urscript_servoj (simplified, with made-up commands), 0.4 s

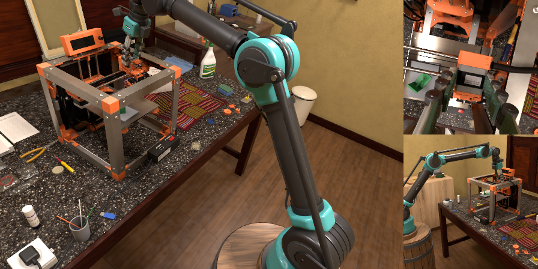R joints -33 39 85 4 75 -17, 906 437 356, 18 20 -96, 76 -66 0, 41. Camera -50 359 778, 75 -19 -63, -15 -98 12
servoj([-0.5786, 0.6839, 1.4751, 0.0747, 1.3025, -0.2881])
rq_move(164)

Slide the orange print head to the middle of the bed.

servoj([-0.6445, 0.6453, 1.5019, 0.0571, 1.2987, -0.2200])
rq_move(189)
